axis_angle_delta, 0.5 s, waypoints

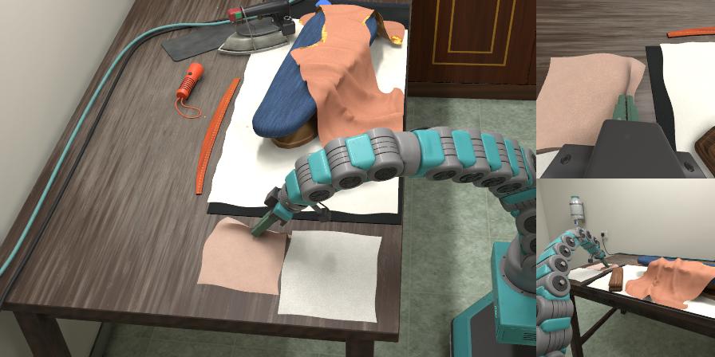R 722 218 798, 59 -9 -80, -14 -99 0, 2. Camera 426 1395 2047, 16 -72 -67, -99 -15 -7

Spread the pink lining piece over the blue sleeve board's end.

position: 4.3 -6.3 5.7; rotation: -0.25 -0.61 -0.75 0.7; gripper: 0.0
